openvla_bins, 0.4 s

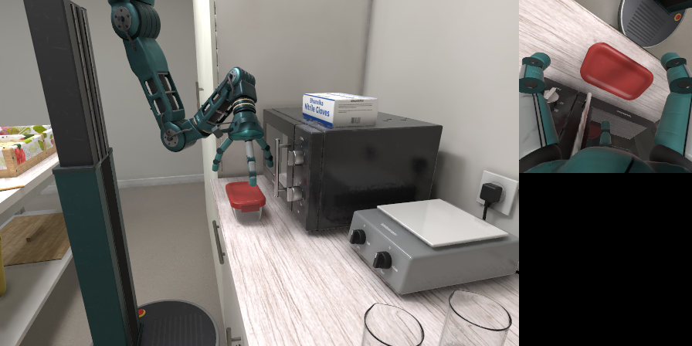R -36 -5 834, 0 95 32, -22 -31 92, 148, tips 0 -91 149, 79 46 149, -79 46 149. Camera 403, 0 -95 -32

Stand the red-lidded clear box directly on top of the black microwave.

129 169 143 128 127 128 239 128 133 129 122 125 129 133 125 129
